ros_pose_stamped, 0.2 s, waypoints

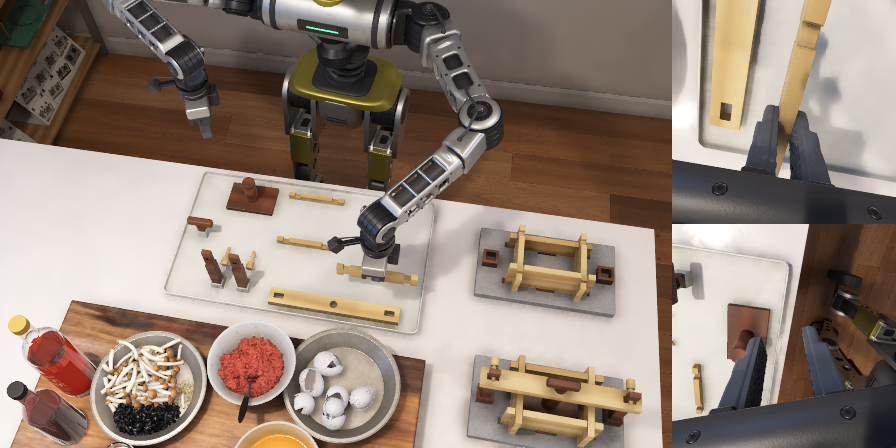R 352 -206 204, 0 0 -100, -89 -46 0, 32. L 546 248 89, 0 0 -100, -99 -11 0, 11. Base. Camera 1197 418 1432, -48 -19 -86, -30 95 -4
right_pose: {position: {x: 0.3524, y: -0.2059, z: 0.2036}, orientation: {x: 0.856, y: -0.517, z: 0.001, w: 0.001}}
right_gripper: {position: 0.0318}
left_pose: {position: {x: 0.5459, y: 0.2478, z: 0.0885}, orientation: {x: -0.745, y: 0.667, z: 0.000, w: 0.002}}
left_gripper: {position: 0.0111}
base: {forward: 0.0000, left: 0.0000, turn_left: 0.000}

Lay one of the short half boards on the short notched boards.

right_pose: {position: {x: 0.3544, y: -0.1111, z: 0.1636}, orientation: {x: 0.812, y: -0.584, z: -0.002, w: -0.001}}
left_pose: {position: {x: 0.5156, y: 0.3116, z: 0.1385}, orientation: {x: -0.751, y: 0.661, z: 0.001, w: 0.001}}
left_gripper: {position: 0.0002}
base: {forward: -0.0002, left: 0.0000, turn_left: 0.000}
